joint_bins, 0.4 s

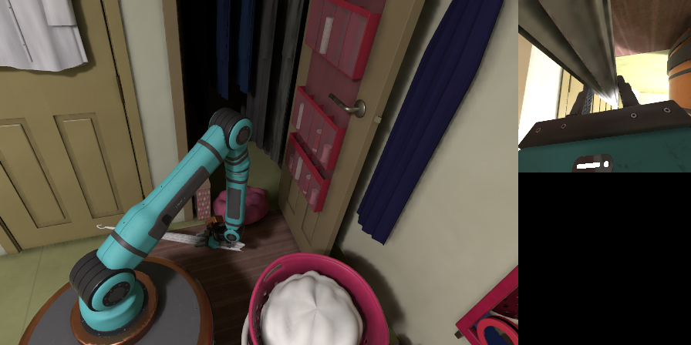R joints 59 56 125 -118 -53 -20, 434 -316 256, 41 69 -60, -91 33 -25, 43. Camera -526 -196 1467, 72 -30 -62, -32 -94 8

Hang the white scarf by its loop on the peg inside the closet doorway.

144 104 139 146 90 123 79
